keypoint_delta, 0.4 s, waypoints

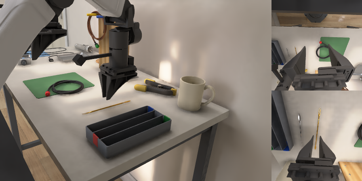R -76 292 628, 1 100 0, -61 1 79, 20. L -308 176 645, -2 100 -3, -72 1 70, 75. Camera 339, 2 40 92, 100 -5 0

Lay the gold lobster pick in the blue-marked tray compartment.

R501535501 L500500500
